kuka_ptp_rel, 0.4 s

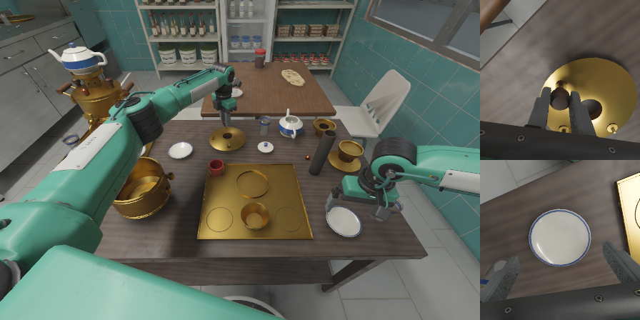R joints 104 49 -114 122 -90 74 -113, 478 -208 786, 0 0 -100, -8 100 0, 110. L joints 83 21 -81 40 81 -89 164, 809 274 776, -1 0 -100, -57 -82 0, 24. Torso joints 483. Base. Head 15 46. Camera 134 21 1275, 67 18 -72, 26 -96 0

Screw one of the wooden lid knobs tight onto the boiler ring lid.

L: PTP_REL {A1 -0.72, A2 -0.33, A3 0.08, A4 -0.47, A5 -0.32, A6 0.69, A7 -0.14}
L: GRIP(11.8)
